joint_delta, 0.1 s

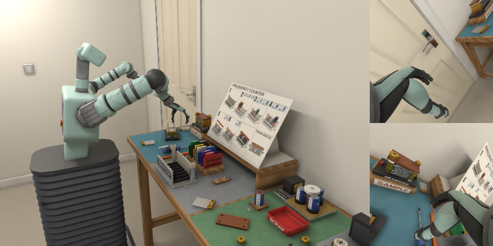R joints 123 47 -106 106 -131 95 -88, 537 -103 143, 2 2 -100, 82 -57 0, 66, tips 13 0 104, 18 79 105, 3 79 105. L joints 27 83 10 85 114 -94 21, 505 526 193, 0 0 -100, -99 16 0, 66, tips 13 0 105, 18 -79 105, 3 -79 105. Torso joints 210. Base. Camera -32 -1484 658, 38 87 -33, 91 -41 -2

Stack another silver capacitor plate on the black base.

R500564464508499531520501t500500500i500500500m500500500 L498500502500500500499501t500500500i500500500m500500500 B500500500
